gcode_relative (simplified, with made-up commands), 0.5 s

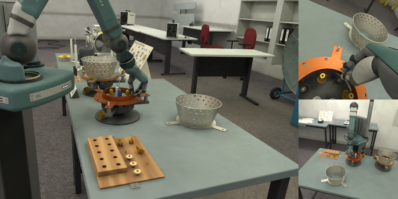R 329 340 108, -30 13 -95, 90 38 -23, 0, tips 15 40 124, 23 50 125, 6 51 124. Base. Camera 787 -664 459, -34 88 -32, 93 37 5

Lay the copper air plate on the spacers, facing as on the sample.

G91 G1 X0.2 Y0.0 Z0.7 A0.0 B-0.4 C-0.1 S20.3
M100 (thumb) -3.0 -41.0 14.4
M100 (index) 4.0 25.6 4.4
M100 (middle) 2.2 31.0 12.0
